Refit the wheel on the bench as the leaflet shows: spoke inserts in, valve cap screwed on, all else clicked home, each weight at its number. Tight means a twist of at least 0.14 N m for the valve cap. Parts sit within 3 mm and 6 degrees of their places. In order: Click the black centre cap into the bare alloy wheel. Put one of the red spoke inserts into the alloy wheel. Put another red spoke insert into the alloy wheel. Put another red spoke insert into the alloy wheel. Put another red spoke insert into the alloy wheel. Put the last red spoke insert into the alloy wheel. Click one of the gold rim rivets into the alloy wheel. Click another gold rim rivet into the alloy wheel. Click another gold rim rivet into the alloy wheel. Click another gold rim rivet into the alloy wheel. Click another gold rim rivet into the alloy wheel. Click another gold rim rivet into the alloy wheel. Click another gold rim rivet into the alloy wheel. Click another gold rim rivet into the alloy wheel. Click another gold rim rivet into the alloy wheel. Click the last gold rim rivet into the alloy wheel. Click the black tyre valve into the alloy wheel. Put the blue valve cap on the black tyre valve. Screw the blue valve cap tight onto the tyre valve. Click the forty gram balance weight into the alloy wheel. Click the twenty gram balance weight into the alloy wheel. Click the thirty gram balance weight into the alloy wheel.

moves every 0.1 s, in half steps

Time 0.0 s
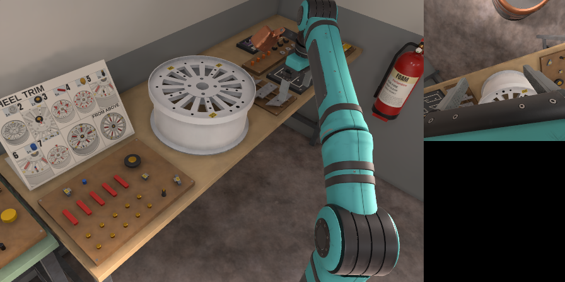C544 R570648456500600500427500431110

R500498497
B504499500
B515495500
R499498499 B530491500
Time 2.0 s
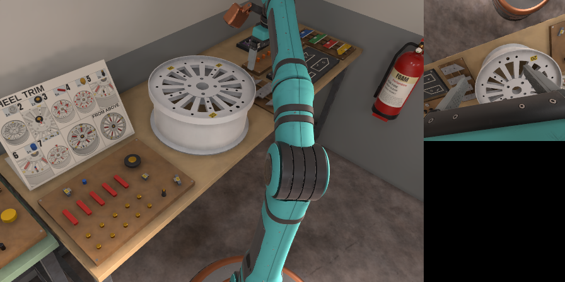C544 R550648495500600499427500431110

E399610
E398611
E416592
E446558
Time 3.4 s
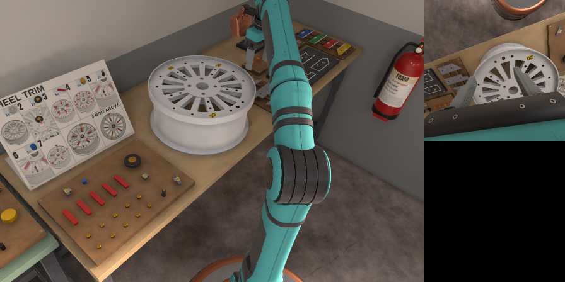C544 R543649492501600500428500431074

R380536446
R368542441500496500500
R364548439
R362552437500496503500
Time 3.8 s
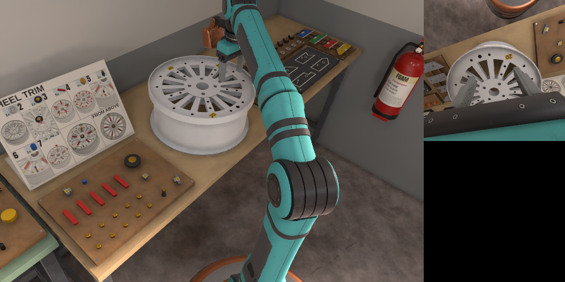C544 R521657483501600500429501429074

R364556438500496503500
R365558440500496503500
R366562440500496503500
R368566441
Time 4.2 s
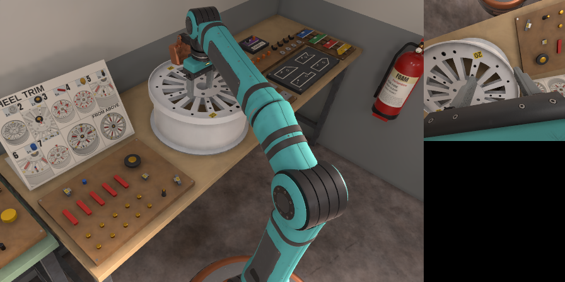C544 R496667472501600501431501428074

R371572443499496501500
R373576444
R375580445500496503500
R379586445500496503500
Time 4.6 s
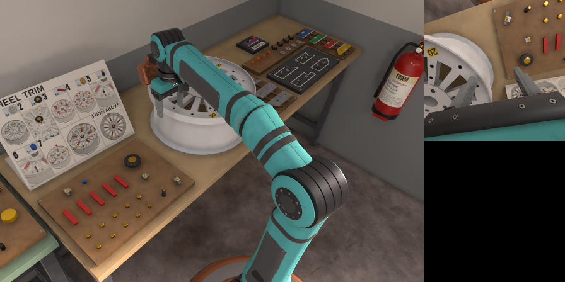C544 R473681463501600500432501426074

R385594448
R391602453
R401610457500498503500
R416614462
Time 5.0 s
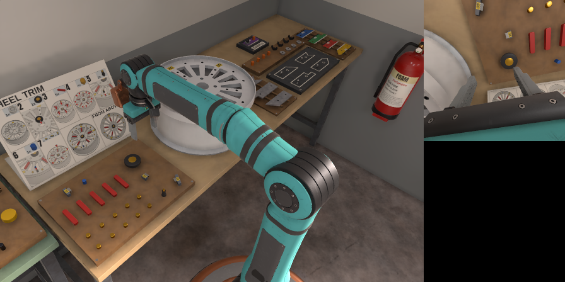C544 R453699454501600501434501425074

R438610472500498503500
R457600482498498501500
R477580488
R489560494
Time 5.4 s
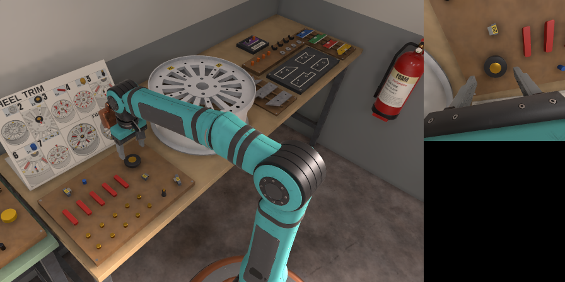C544 R444718450501600500435500424074

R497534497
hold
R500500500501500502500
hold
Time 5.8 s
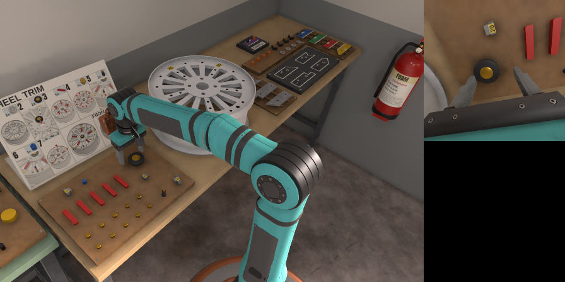C544 R444722450500600500435500424074

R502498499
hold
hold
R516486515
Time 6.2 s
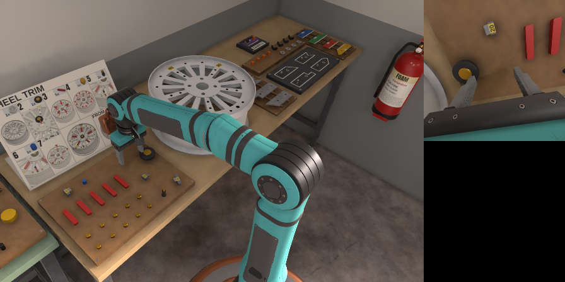C544 R444722450500600500435500424074

R531474534
R550466555
R556470565
R551484559
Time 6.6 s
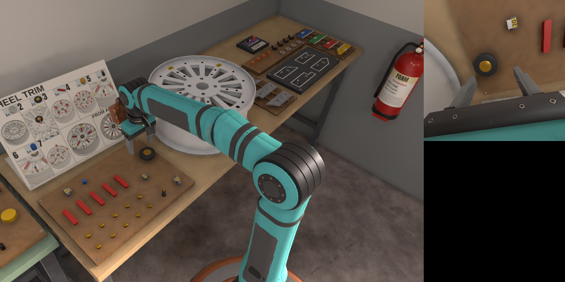C544 R452717459500600500435500424074

R539496543
R522500523
hold
hold
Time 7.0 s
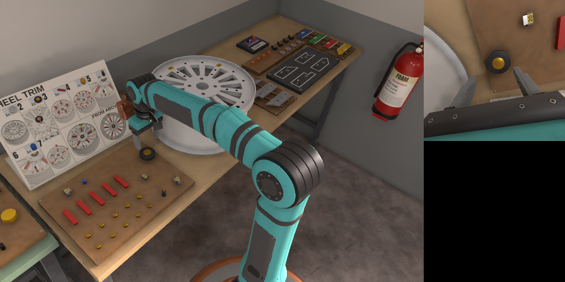C544 R456717464500600500435500424074

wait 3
R502496499
hold
hold
R500496497
hold
hold
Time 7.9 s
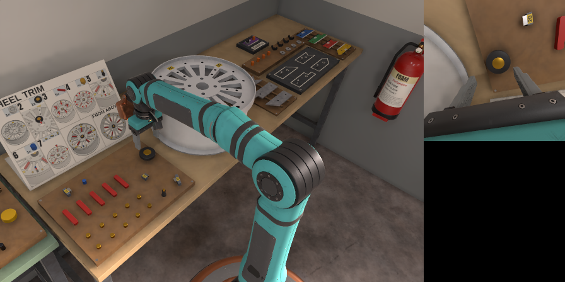C544 R456717464500600500435500424074

R502498499
R502488499
R503470497
R502448496
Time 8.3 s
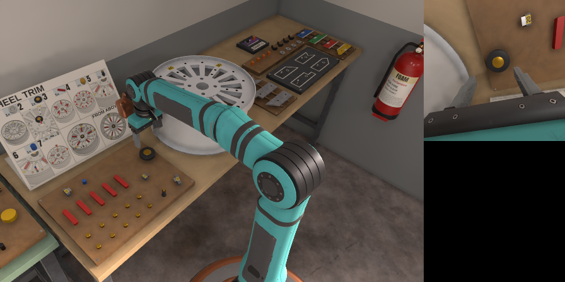C544 R456714464500600500435500424074

R503432492
R501454486
R503506482
R500552482
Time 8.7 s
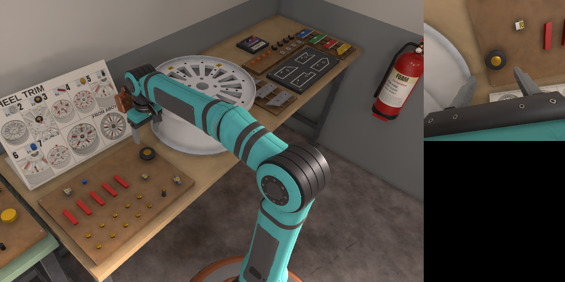C544 R456710461500600500435500424074

R501572486
R501564489
R502550493
R502532496
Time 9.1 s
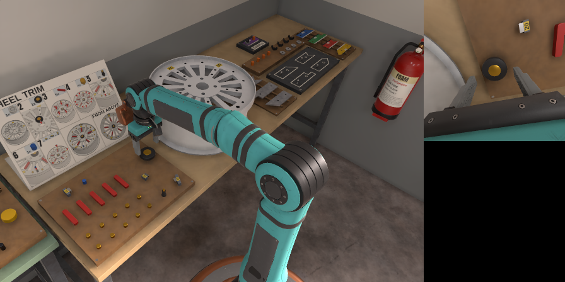C544 R456721460500600500435500424074

hold
R502504499
hold
hold
R502512499
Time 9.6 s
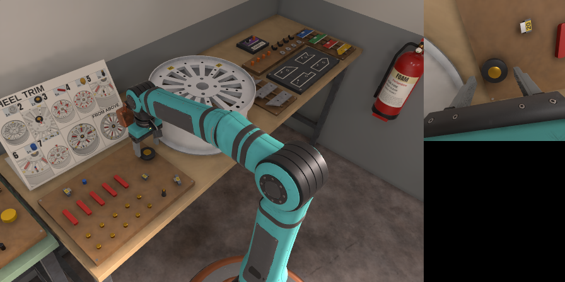C544 R456722460500600500435500424074

R502528499
R502532499
R500526500
hold
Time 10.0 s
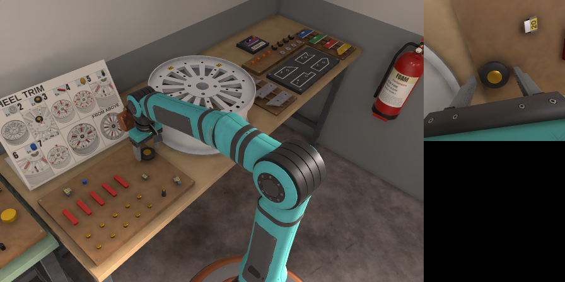C544 R456728460500600500435500424074

R500506497500500500460
R500500497500500500460
R502498499500500500460
R502498499500500500490
R502496499500500500490
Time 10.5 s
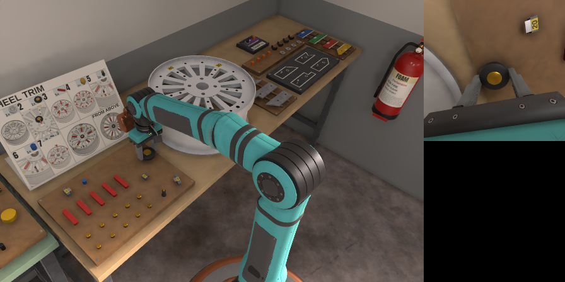C544 R456728460500600500435500424055

R502490499500500500490
R502476499
R502452499
R502424499
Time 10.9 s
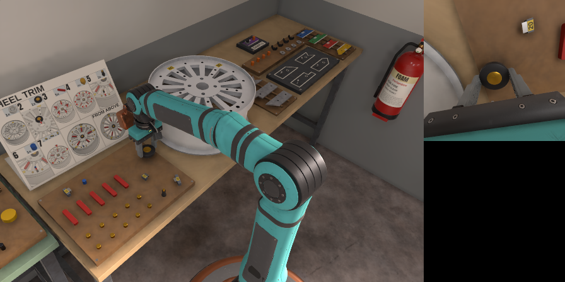C544 R456723460500600500435500424055

R503390503
R508364509
R518350521
R531350536
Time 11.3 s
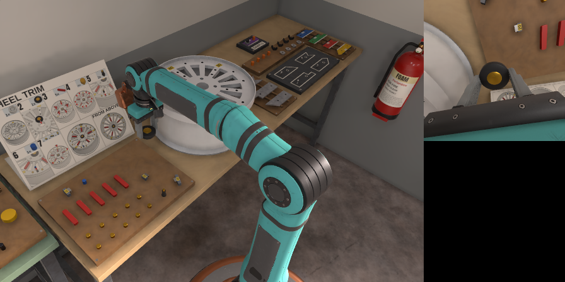C544 R458699462500600500435500424055

R547360557
R561374574
R574394592
R584412604
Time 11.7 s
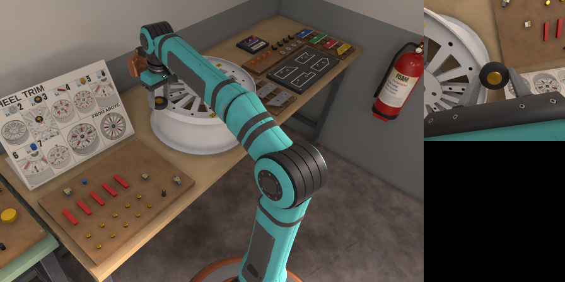C544 R468678476499600500435499424055

R592436613
R597456619
R600480625
R601498627
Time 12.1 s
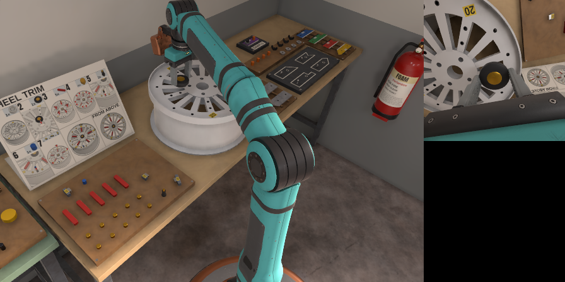C544 R485671497499600500435499424055

R597524622
R591544612
R573560588
R553568565
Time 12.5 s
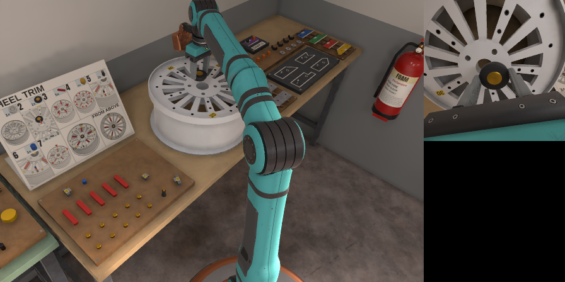C544 R500679516499600499435499424055

R531564536
R516552518
R507530505
hold
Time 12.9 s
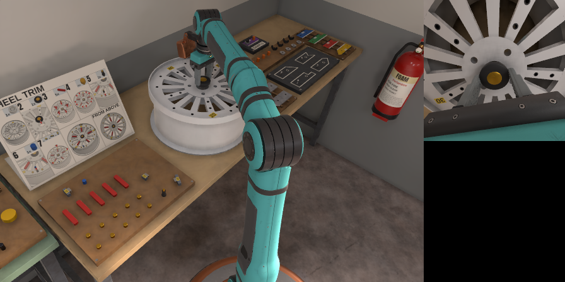C544 R503687520500600500435500424055

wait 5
R499496496
hold
hold
hold
R497506500
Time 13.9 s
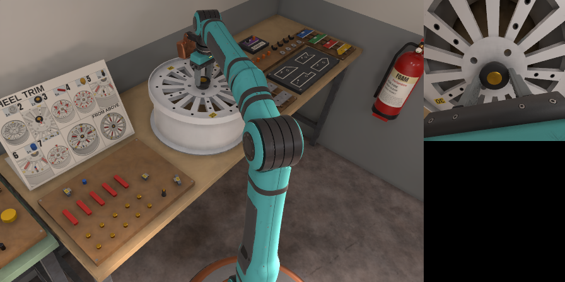C544 R503687520500600500435500424055

R497516500
R497524500
R499526498
R500524497
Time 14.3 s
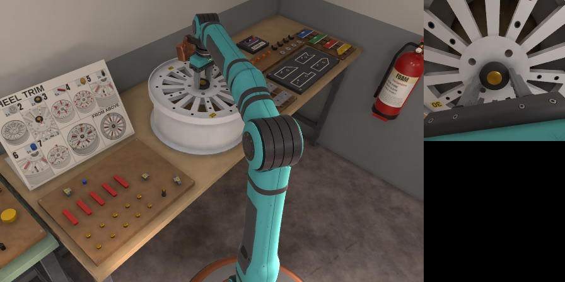C544 R503691520500600500435500424055

R497524500
R499520498
R499520498
R499514498
R499506498
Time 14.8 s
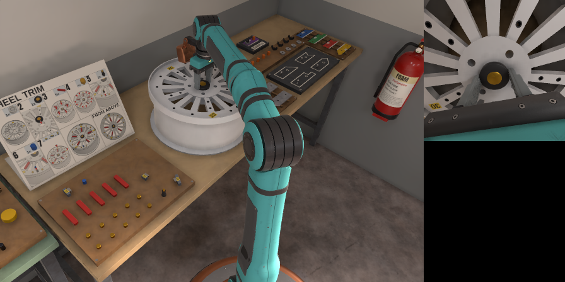C544 R502692520500600500435500424055

R499500498
R499494498
R499492498
hold
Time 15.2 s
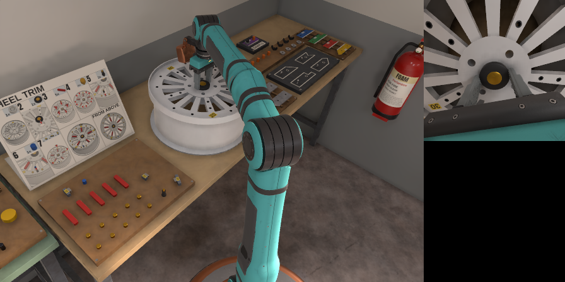C544 R502692520500600500435500424055

hold
R499494498501500502515
hold
hold
R500492497
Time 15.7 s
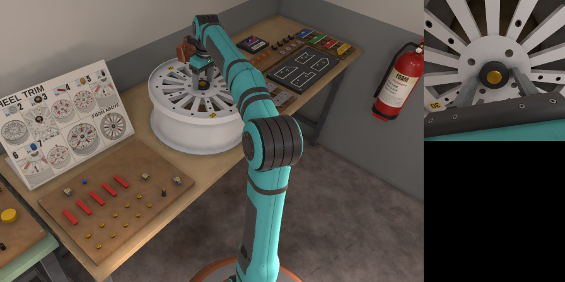C544 R502692520500600500435500424070

R500484497
R498472494
R487458479
R472448458
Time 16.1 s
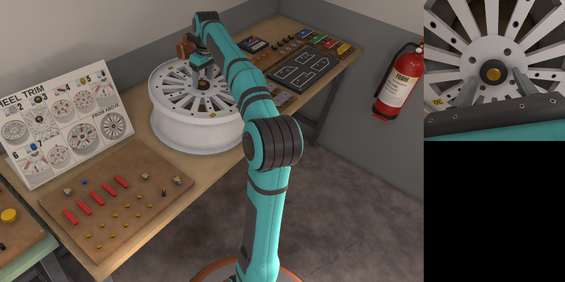C544 R502688520500600500435500424070

R450448424
R430458397500500500460
R417474376500500500460
R412488370500500500467
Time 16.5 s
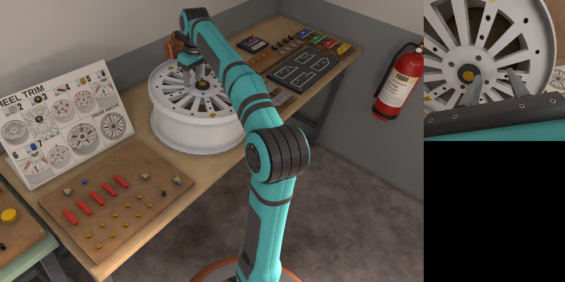C544 R491681504500600500435500424040

R411500368
R409510367
R409518367498502501500
R411524368
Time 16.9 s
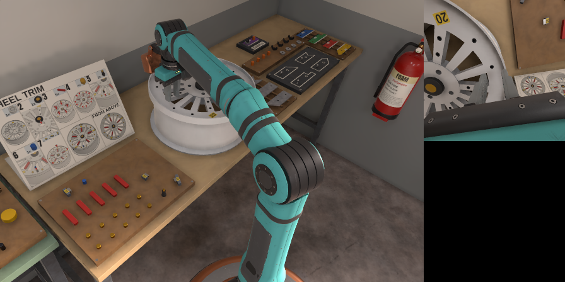C544 R474682480501600501434501424028

R412532370
R412540372
R415548372
R416556377
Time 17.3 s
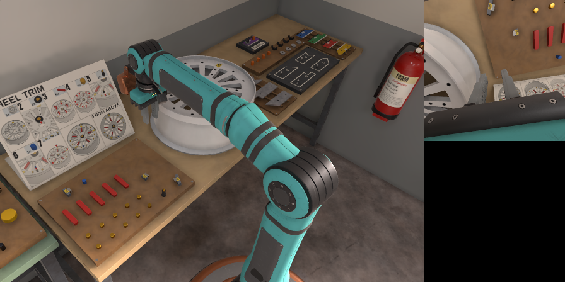C544 R459689458501600501434501425028

R420568381
R422578387
R432594398
R441602411
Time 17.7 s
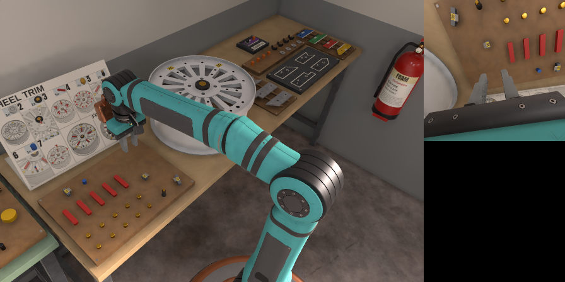C544 R445702437501600501434501425028

R456604435
R470598457
R485582476
R494562487
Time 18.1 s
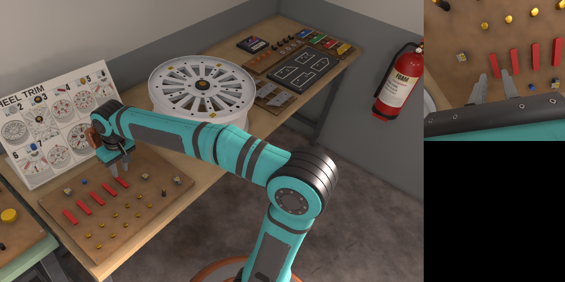C544 R438720428501600500434501425028

R499534493
hold
hold
hold
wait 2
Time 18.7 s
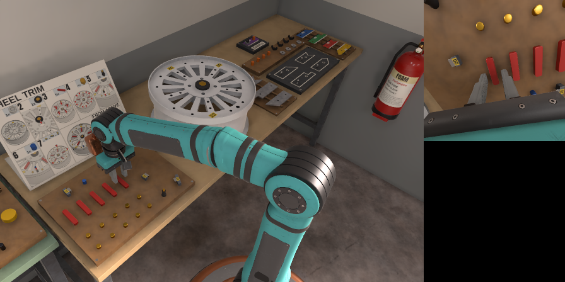C544 R438725427500600500434500425028

R504498502
hold
R504498502
hold
hold
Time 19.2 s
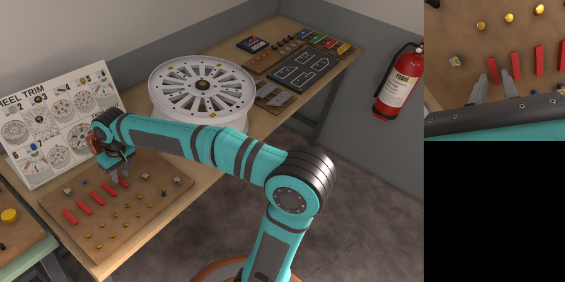C544 R438725428500600500434500425028

hold
R501514502
R501528502
R501534502500498500500
R501524502
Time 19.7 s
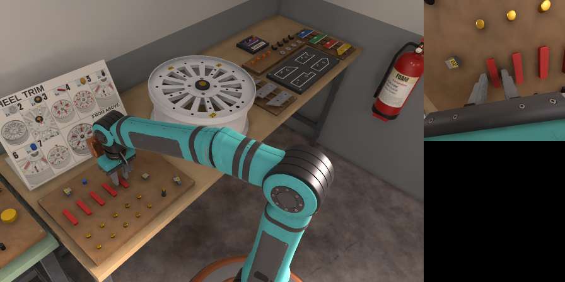C544 R438729428500600500434500425028

R501514502
R502506499500500500472
R502500499
hold
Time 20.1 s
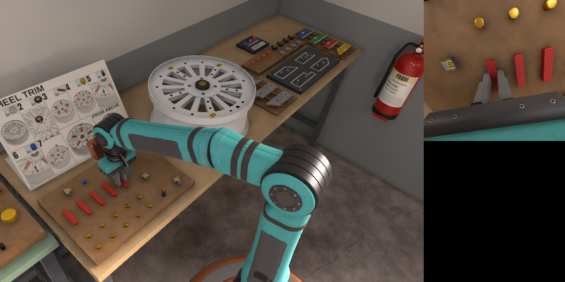C544 R438731428500600500435500424014

hold
R502496499
R502486499
R503470500
R504448505501498502500
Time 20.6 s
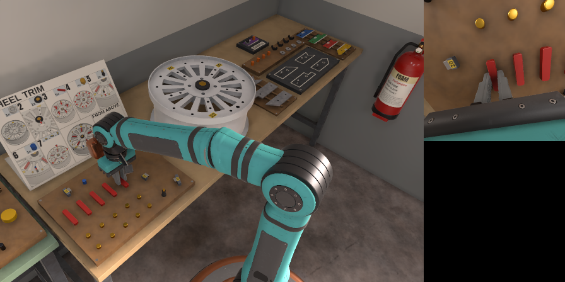C544 R438729428500600500435500424014

R508428512501494502500
R518404530500486500500
R528388549500476500500
R539384571500466500500
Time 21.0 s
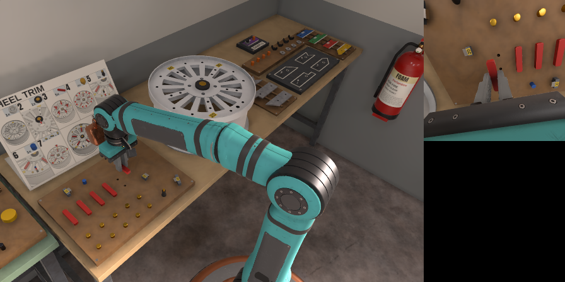C544 R440714433500600500441500419014

R548390586500460500500
R554402601501454497500
R558410607501450497500
R561420615502446499500
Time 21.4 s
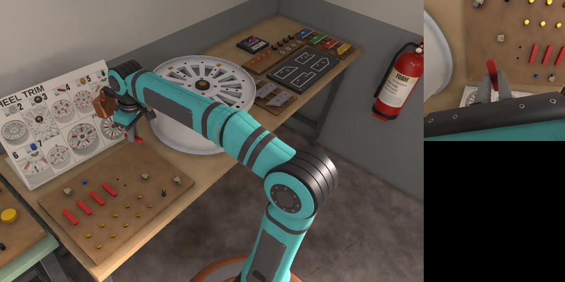C544 R449695450500600500465500406014

R564428619502444499500
R566438623502442499500
R566446626502442498500
R568456628502440498500
